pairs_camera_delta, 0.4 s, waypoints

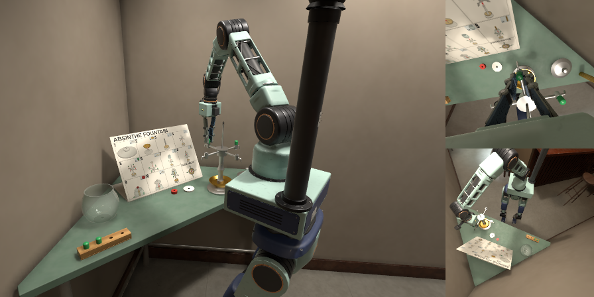R -69 -49 1318, -5 93 36, 69 -22 69, 16. Base. Camera 658, 5 -94 -35

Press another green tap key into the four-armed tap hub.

position x=-1 y=-2 z=-1 rotation rx=-0.2 ry=+0.0 rz=-0.1 grip=+18 | base forward=+0 left=+0 turn_left=+0.0
